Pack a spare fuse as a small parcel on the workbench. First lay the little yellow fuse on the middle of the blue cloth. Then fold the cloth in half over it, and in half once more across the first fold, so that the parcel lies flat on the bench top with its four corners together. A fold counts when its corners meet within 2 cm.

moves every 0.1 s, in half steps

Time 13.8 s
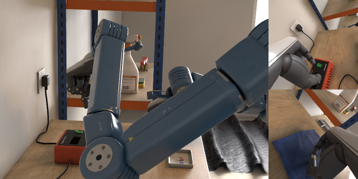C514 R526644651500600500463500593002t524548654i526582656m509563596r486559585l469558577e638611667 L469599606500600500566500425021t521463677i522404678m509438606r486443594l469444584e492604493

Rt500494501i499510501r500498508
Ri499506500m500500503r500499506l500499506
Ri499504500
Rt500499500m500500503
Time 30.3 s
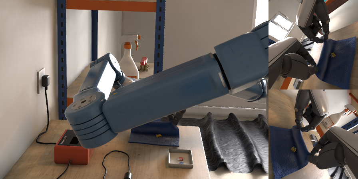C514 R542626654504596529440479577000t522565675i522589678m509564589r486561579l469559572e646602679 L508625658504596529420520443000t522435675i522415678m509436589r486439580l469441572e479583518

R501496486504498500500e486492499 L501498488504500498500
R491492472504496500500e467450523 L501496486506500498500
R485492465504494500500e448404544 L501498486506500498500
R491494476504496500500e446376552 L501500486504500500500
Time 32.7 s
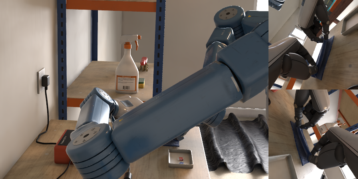C514 R542635636508582557438460567000t522566675i522589678m509564589r486561579l469559572e593536669 L507633638508582557422540453000t522435675i522415678m509436589r486439580l469441572e486592483

R510496502e502496502 L512496508
R510504504 L510504506
R508510502 L508508504
R504508500 L504508502
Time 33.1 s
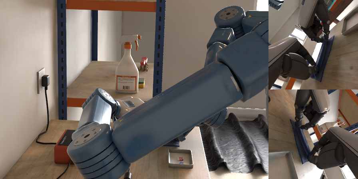C514 R544636637509582557438460567000t522566675i522589678m509564589r486561579l469559572e593536669 L508634640508582557422541453000t522435675i522415678m509436589r486439580l469441572e486593485

R502504500 L502506500
hold
R504500500
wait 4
R504498500
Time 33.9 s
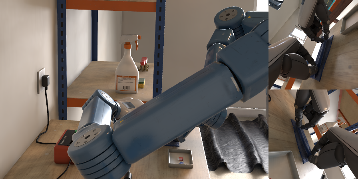C514 R544637637509582557438460567000t522566675i522589678m509564589r486561579l469559572e593537669 L508635640508582557422541453000t522435675i522415678m509436589r486439580l469441572e486593485

R506498500
hold
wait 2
Rt501507497i502487496m500500501r500500501l500500501 Lt501493497i502512496m500501501r500500501l500500501
R502500498t500495500i501493498m500500503r500498506l501500504 Lt500505500i501505498m500503505r500503504l501501502
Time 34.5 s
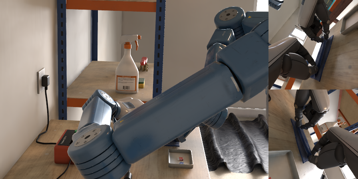C514 R544637637508582557438460567000t522566675i522589678m509564589r486561579l469559572e593537669 L508635640508582557422541453000t522435675i522415678m509436589r486439580l469441572e486593485

Rt499480501i499500499m500498509r500497512l501497510 L502498498t500519502i500496500m499500509r500501507l501503506
Rt499477501i499504500m499498514r500499508l501498506 Lt500524502i499491501m499501510r500502508l501503510
Rt499478501i499506501r500499503l500499503 Lt499523501i498490501
R504498500m499500507r500500503l500500502 Lt499517500i499496500m500500503r500500503l501501505
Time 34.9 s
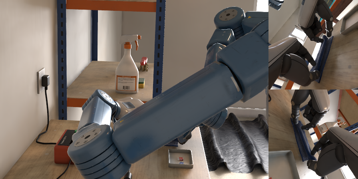C514 R544637637509582557438460567005t521549675i522591678m509561600r486558589l469557580e593537669 L508635639508582557422541453006t521451676i522410678m509438599r486442588l469444580e486593485

Rt501488502i499500500m500500503 Lt500514500m500500503r500500503l501500502
Rt502489502i500499500l500500502 Lt501511501m500500503r500500503l501500502
Rt502489503m500501501r500499502l500500502 Lt502506501m500500505r500501504
R504502498t502488503 L502502498t502495501i501506499m500500501r500501501l500500499
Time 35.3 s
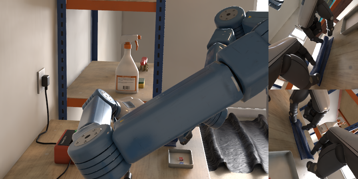C514 R544636637509582557438460567012t520544675i522593678m509561605r486558592l469557582e593537669 L508635639508582557422540453016t520461675i522407678m509438603r486442592l470444585e486593485

R504502496 Lt502488499i501511497m500500496r500500496l501500496
R504504496t502488503l501499501 L502502496t503486498i502513497r500500496
R504504492t503488503e492498492 L504500494t502490498m500500495r500500496l501499496
R505500488t504487503l501499501e487494483 L500494490m500500496r500500496l501499496
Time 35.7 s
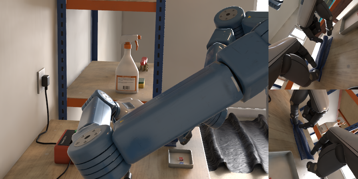C514 R544636636509582557438460567012t519544676i522593678m509562605r486557593l470556584e593537668 L508635639508582557422540453000t522447673i524420675m509438599r486443589l470444580e486593484

R505498480t504486503e483492479 L499490484t500501501i499500501m500500496
R505494474t505487503e477484475 L495488478t500503502i499497502m500500496r500499496l500499497
R507488470496500502500t505488502 L493484476496502500500t499504502i499496502m500500496r499499496l500499497
R509482472490500502500t505491501 L489476478490500502500t499509502i498491502m500500504r500501504l500501503
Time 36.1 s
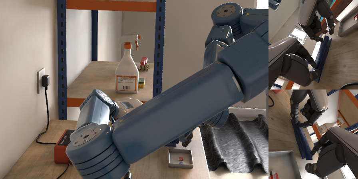C514 R544635631508582556438460568021t522535678i522593678m509562605r486557593l470555585e589533665 L506633634508582556421540453000t522449675i523419677m509438594r486442584l470442576e486591480

R513474481482500503500e525498533 L489468486482500501500t499510502i498489502r500501505
R514464489474500505500t500505499e542476548 L490462492474500503500e485478515
R516460493468500505500t498509499e550460552 L490458498468502505500m500500503r500500503l500500502e466454545
R516460493466500505500t497509499e560464559 L492462498466502505500t500501500i500499500m500500503r500500503l500500502
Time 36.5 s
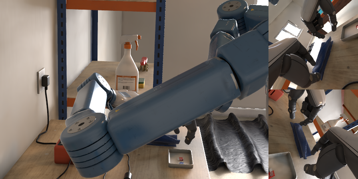C514 R546629627506591541439470574021t524535678i522593678m509562605r486557593l470555585e597529673 L504628631506591542421530447014t521459677i521408678m509438600r486443589l470444580e481584484

R512466495472500503500t498506499e554476550 L488462497470500505500m499500503l500500502
R508474496480500503500 L492472498480500503500m499500503r500500503l500500503
R506484496488500501500 L496484498488500501500m500500503
Lm500500503r499500502l501500502
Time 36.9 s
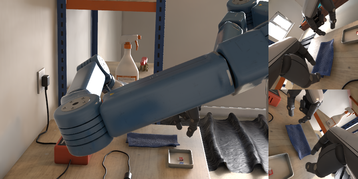C514 R548624625503596526439481577015t522541677i522593678m509562605r486557593l470555585e605525680 L501622630504596526420519443014t521459677i522408678m509439603r486443593l469444584e477577491

hold
L504498500
R504498500
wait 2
L504498502
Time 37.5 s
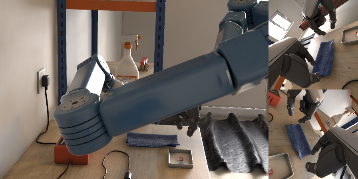C514 R548624625504597526439481577015t522541677i522593678m509562605r486557593l470555585e606525681 L501622630504597526420518443014t521459677i522408678m509439605r486443594l470444585e477577491

hold
L504498500
Lm499500501
hold
Rt499498500i500501500 L504498500t500501500i500499500
R502498500500496500500 L504498500498500500500t500502500i500498500
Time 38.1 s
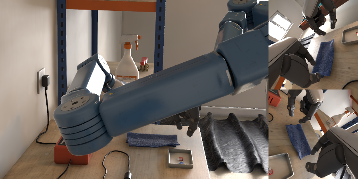C514 R548624625504596526439481577016t522540677i522593678m509562605r486557593l470555585e606525681 L501622630504597526420518443014t521459677i522408678m508439606r486443594l470444585e477577492

R498500500500490498500m499500500 L506500502494500498500t500502500i501498500
R494502502502480494500 L506500504488500495500
R492504504502474492500 L508500506484500495500m499500499
R490502502502470492500e514472509 L506500508482500495500
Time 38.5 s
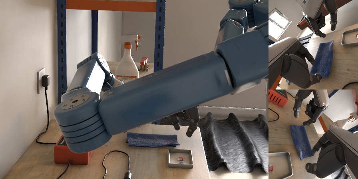C514 R546625626504596528429483569018t521539677i522593678m508562605r486557593l470555585e607523681 L502623630506598518420516442017t521461677i523406678m508438606r486443594l470444585e476577496

R490502500502466492500 L510502508480500493500
R490502502502464492500i500501500e527494519 L508502506478500493500m499500500
R490504502502464492500e537518530 L510504506478500493500
R490504504502466494500m499500500e543530536 L508502508480500493500m499500500
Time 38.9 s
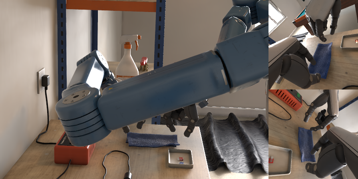C514 R543626626504595531413487548018t521539677i522594678m508562605r486557593l470555585e612520684 L503624631511599503421511440017t521461677i523406678m507438606r486443594l470444585e476576506

R490502502500466494500e543530532 L510502506480500493500i500500499m499500500
R490502502500466492500i501500500e537510526 L508502506480500495500
R488504501502466492500m499500500e529488521 L508502506480500493500i501499500m499500500
R488502501502464494500e525478515 L508502506480500493500m498500500
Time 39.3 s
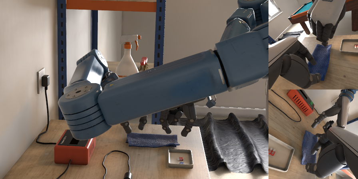C514 R540627627502594534403493524018t521539677i524593678m507562605r486557593l470555585e618522689 L505625632517598489421506438017t521461677i524407678m506438606r486443594l470444585e476576515

R490504502500466494500m499500500 L508504506480500493500i501499501
R490506504500468494500i500501500 L510508506480502495500i501499500
R492512504500472494500i501501500 L508512506482502495500i501499500m499500500
R496518502500480496500 L508518504488500497500i501499500m499500500
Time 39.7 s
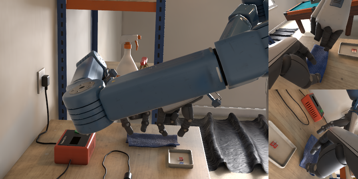C514 R537629628499593536400499501018t521539677i524594678m507562605r486557593l470555585e621518690 L506627632521594475421501439017t521461677i526406678m505438606r486443594l470444585e477575524

R498522500500488498500i501501500m499500500 L504524502494500498500m499500500
R500522498 L504524498498500500500m499500500
R502516500498498500500e502512502 L502516498i501500500m499500500
R504508500e502502502 Lm498500500
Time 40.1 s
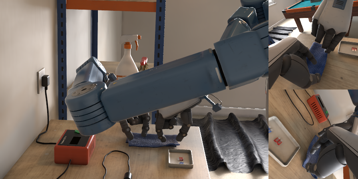C514 R536634628499593536400500495018t521539677i526594678m506562605r486557593l470555585e621520691 L506632632522593472421500438018t521461677i528406678m504438606r486443594l470444585e478578525

Re502504500 L504500500
Ri501500500
Rm499500500
Li500499500m499500500
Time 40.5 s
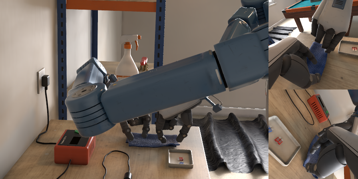C514 R537634628498593536400500495018t521539677i527594678m506562606r486557593l470555585e621520691 L507632632522594472421500438017t521461677i529406678m503438606r486443594l470444585e478578525

R502498500
L502498498m498500500
L500498498i501500500
hold
hold
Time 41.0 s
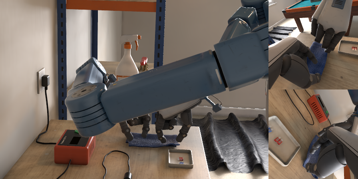C514 R536634628498593536400500495018t521539677i527594678m505562606r486557593l470555585e621520691 L506632632522594472421500438018t521461677i531406678m501438606r485443594l470444585e478578525

Rm499499500 Lm499500500
hold
R502500502500504500500 L504500500
R500506506500512500500i501500500m499500500 L506506502m499500500
R500512508500518500500 L508512502
R500516506500518500500 L508516500
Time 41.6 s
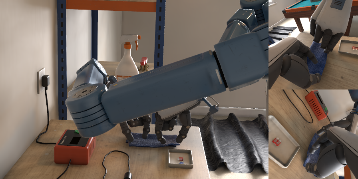C514 R536636629501594535400500503017t521539677i528594678m504562606r486557593l470555585e620523690 L507634633522594472421500438017t521461677i531406678m501438606r485443594l470444585e478579525

R502516504502512500500i498500500m501500500 L506516498
R502514502t501507499i497498499m502500499l500500499 L504514498
R504510502t501513497i497492497m502500496r500501496l500501497 L504510498i496496500m501500500
R504506504500500500500t502518495i499487496m502499495r500500496l501501496 L506506498i495499500m503500500
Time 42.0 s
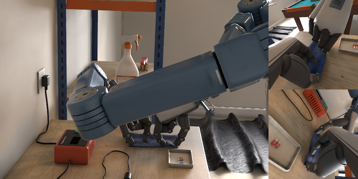C514 R536638629503593536400500508010t522545676i526591677m506561604r486557593l470556583e618526689 L507637632522594472421500438017t521461677i531405678m501438606r485443594l470444585e479580525

Rt501512497i500490498m501500495r500500496l501501496 L506506498i495500500m503500500
R504502502t500503499i499496499m501500495r500500496l501501496 L504504498i496501500m503499500
Rt499497501i498501500m501500496r500500496
Rt499495502i498502501m501500496r500501496l500501497 L500504500t501491498i498506498m502499499r500500499l500500499
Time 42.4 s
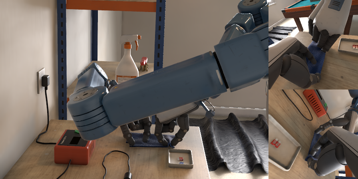C514 R536638629503593536400500508000t522554673i524586676m507561597r486557587l470557578e618526690 L508637632522594472421500439018t522460677i526404678m505438605r485443594l470444585e479581525

R504502502t499495502i498503501m501500496r500501496l500501497 Lt502477494i500520494m502500496r500499496l500500496
Rt500495501i499503501m501501497l500501497 Lt503465488i502532489m502500495r500500496l501500496
Rt500497501i498502501m501501499r499502499l500500499 L502502498m501500495r500500496l501499496
Ri499502501m500501502r499501502l500499502 Lt501490497i500510497m501500496r500500496l501499496
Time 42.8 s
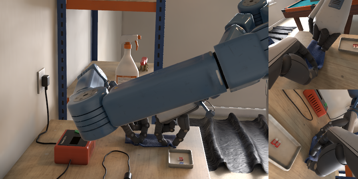C514 R536638630503593536400500508005t521548675i523588676m509562593r486558583l470558575e618526690 L507638632522593472421500438000t523438671i527423673m508438600r486443589l470444580e479581525

Rt500498501i499503501m500500504r499500503l501499503 Lt500497500i498503500m501500496r500499496
Rm500500505r500499504l501499504 Lt499503502i497498501m501500496r500499496l501499497
Rm500500505r500499503l501499503 Lt499504502i497497501m501500496r500499496l500499497
Rm500500504r500499503l500499503 Lt500506503i498495502m501500496r500499496l500499497
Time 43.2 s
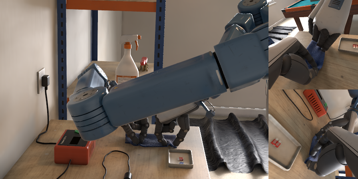C514 R536638630503593536400500508007t521547676i522589677m509562597r486558587l470557579e618526690 L507638632522594472421500438000t522440672i525421674m509438595r486442585l470442577e479581525

Ri499503501m500500503 L502502500t500506503i498494503m500499496r500499497l500499497
Rr500500502 Lt500506502i499494502m500499498r500498498l500500499
Rm500500502l501500501 L504504498i499495502m500500501r500499501l501501501
R502504502 Lm500500504r500500503l501501503
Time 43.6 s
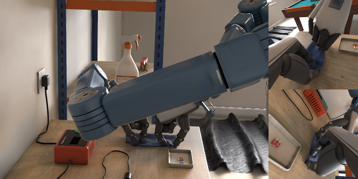C514 R536638630503593536400500508007t521547676i522589677m509561601r486558590l470556582e618526690 L507637632522594472421500438000t522445675i523418676m509437592r486441582l469442575e479581525

Rr500500501l501500501 Lt499503501m500501505r500501504l501501504
Li499495501m499500505r500501504l501501504
R504502502 Lt499503501m499500505r500501504l501501503
L502504498l500501503
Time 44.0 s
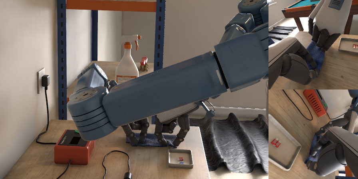C514 R536638630503593536400500508007t521547676i522590677m509561602r486558591l470556582e618526690 L507637632522594472421500438000t522446675i523417676m509438599r486442588l470444579e479581525

Lm500500503r500500503
Lm500500502l500500502
L504504500t499503501m500500502
Lm500500502
R502502502t500502500i500499500 Lt499500501i499499501r500500501
R500502502t501507499i501495499m500501498r500500498l500500498 L506504500t500495499i500504500m500500499r499500499l501500499
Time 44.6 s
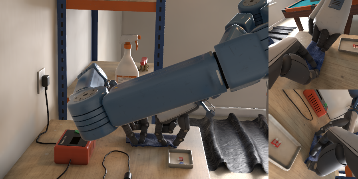C514 R536638630503593536400500508006t521548676i522589677m509561602r486558591l470556582e618526690 L507637632522594472421500438000t522446676i523417677m509438602r486442590l469444582e479581525

R498502502t502512497i502489497m500500496r500500496l501501496 L508504502t500490497i501508498m500500495r499500496l501499497
R498502502t502512497i502488497m500500495 L508504502t500488496i501510497
R498502502m500500496r500501496l501501497 L508502502m500500496r500499496l501499497
R498502500t500506498m500500496r500501496l500501497 L508500502m500500496r500499496l501499497
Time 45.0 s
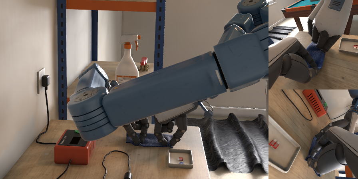C514 R535639630503593536400500508000t522556674i523581675m510562596r486558586l470557578e618526689 L508638633522594472421500438000t523439674i523423675m509438597r486442586l470443578e479581526

R498502500i501494498m500500496r500501496l500501497 L508502502m500500496r500499496l500499497
R498502500t500507498m500500496r500501496l500501497 L510502504i501505498m500500496r500499496l500499497
R496502502i501494498m500501496r500501496l500501497 L510504504m500500496r500499496l500499497
R496502502 L510504504m500499496l500499497
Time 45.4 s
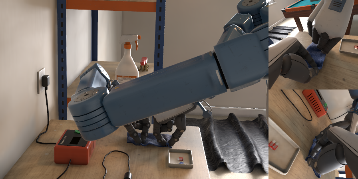C514 R534639630503593536400500508000t522556674i523581675m510562591r486559581l469559574e618526689 L509638634522594472421500438000t523439674i524423675m509438592r486441581l469441574e480581526

R496504502m500502498r499502498l500501498 Lr500498498
R496502500m500502498 L508504502m500499498
R498502500i501494499 L508504502m500499499
Rr500501499 L508504502r499499499
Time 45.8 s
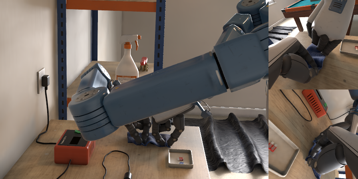C514 R533639630503593536400500508000t522556675i523580676m510564589r486561580l469559572e617527689 L510638634522594472421500438000t523439674i524423675m509436589r486439580l469441572e480581527

Rt501508498
R502504500t500509497i501493498
L504502500
hold
hold
Ri501493498
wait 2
L502498500
hold
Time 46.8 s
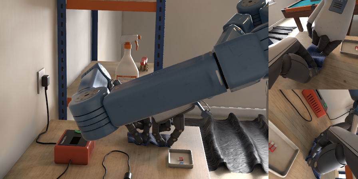C514 R533639630503593536400500508000t522555675i523580676m510564589r486561579l469559572e617527689 L510637634522594472421500438000t523439674i524422675m509436589r485439579l469441572e480581527

hold
Ri501493498 Lt500494498
L502498500
Rt500510497
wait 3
Ri501492498 L504500500t500499500i500501500m500501502r500501502l501501502
L504504498t499512502i499492502m500502507r500502506l501502505
Lt499522503i498483503m500501509r500502508l501502507
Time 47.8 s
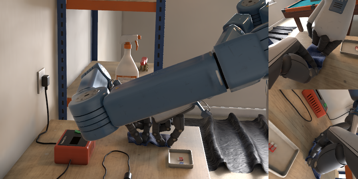C514 R533638630503593536400500508000t522555675i523579676m510564589r486561579l469559572e617527689 L510638634522594472421500438000t523441674i524421676m509437592r486440582l469442574e480581527

Rt500511497 Lt499524503i498482503m499501513r500503511l501503509
Ri501492497 Lt498521502i498483502
Lt498516501i498486501m500501505r500502505
Rt501512496 L502506500t497514501i497486502m500500502r500500502l501500502
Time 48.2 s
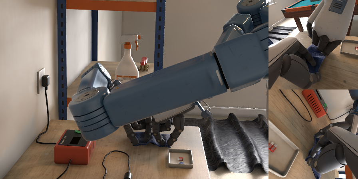C514 R533638630503593536400500508000t522556675i523580676m510564589r486561579l469559572e617527689 L510637634522594472421500438015t523460676i523410677m509438604r486443593l469445583e480581527

Lt497513501i497486502
Li497486502
Li497485502
L502508498
